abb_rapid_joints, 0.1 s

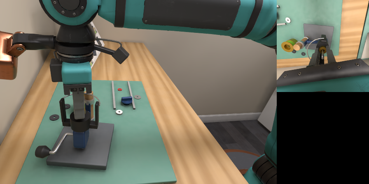R joints 19 18 71 0 90 -6, 800 -253 151, 0 0 -100, 23 97 0, 22. Base. Camera 881 82 408, -49 -70 -52, -85 51 11
MoveAbsJ [18.8,18.3,71.3,-0.1,90.2,-5.5], vmax, fine, tool0;
g_MoveTo 22.4;
Set_base [0.0,0.0,0.0];

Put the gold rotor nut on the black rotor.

MoveAbsJ [18.9,18.3,71.4,-0.1,90.2,-5.6], vmax, fine, tool0;
g_MoveTo 12.4;
